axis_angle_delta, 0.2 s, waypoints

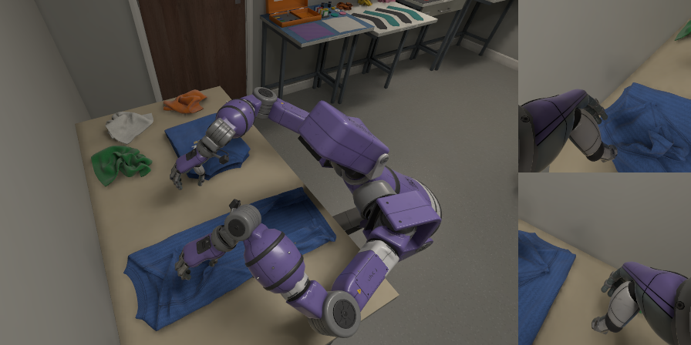R 650 -150 937, 9 1 -100, 100 1 9, 50, tips 15 14 125, 21 79 126, 4 79 125, -12 79 121. L 650 149 938, 9 0 -100, -100 0 -9, 50, tips 15 -15 124, 21 -80 125, 4 -79 125, -12 -79 122. Base. Camera 597 542 1697, -18 -66 -73, -97 24 2

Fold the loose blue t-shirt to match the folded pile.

right position: 0.0 0.1 0.0; rotation: 0.04 -0.93 0.36 0.1; gripper: 5.0; thumb: 0.0 0.0 0.0; index: 0.0 0.1 0.0; middle: 0.0 0.1 0.0; ring: 0.0 0.0 0.0
left position: 0.0 0.1 0.0; rotation: 0.32 0.79 0.52 0.1; gripper: 4.9; thumb: 0.0 0.0 0.0; index: 0.0 0.0 0.0; middle: 0.0 -0.1 0.0; ring: 0.0 0.0 0.0
base: 2.5 -2.5 4.6
